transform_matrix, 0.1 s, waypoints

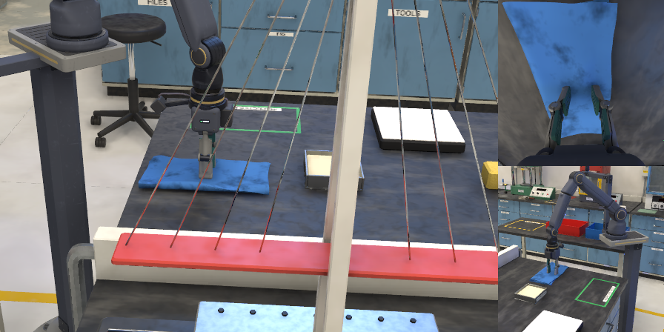R 512 34 841, 0 0 -100, -68 73 0, 36. Camera 1433 -734 1467, -64 61 -46, 68 74 3
matrix: -0.735 -0.678 0.003 0.512 -0.678 0.735 0.002 0.034 -0.003 0.000 -1.000 0.841; gripper: 0.036

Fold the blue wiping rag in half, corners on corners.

matrix: -0.734 -0.679 0.002 0.511 -0.679 0.734 0.002 0.034 -0.003 0.000 -1.000 0.841; gripper: 0.026
